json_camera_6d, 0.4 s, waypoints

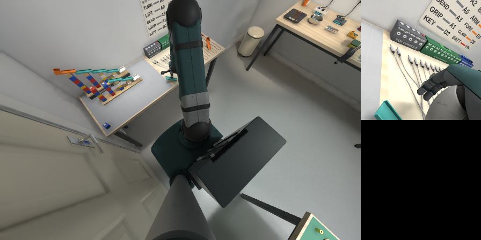R -68 -360 924, -10 27 96, -10 -96 26, 64, tips 15 8 124, 21 86 125, 4 87 126. Base. Camera 1583, 0 -36 -93
{"arm": {"position": [-0.068, -0.360, 0.924], "rotation": [-0.990, 0.070, -0.121, -0.101, -0.959, 0.263], "gripper": 0.064, "thumb": [0.015, 0.008, 0.124], "index": [0.021, 0.086, 0.125], "middle": [0.004, 0.087, 0.126]}, "base": [0.000, 0.000, 0.000]}

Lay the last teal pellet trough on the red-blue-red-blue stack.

{"arm": {"position": [-0.076, -0.346, 0.904], "rotation": [-0.984, -0.068, -0.162, 0.005, -0.933, 0.359], "gripper": 0.047, "thumb": [0.015, 0.015, 0.124], "index": [0.021, 0.077, 0.125], "middle": [0.004, 0.077, 0.126]}, "base": [0.000, 0.000, 0.000]}
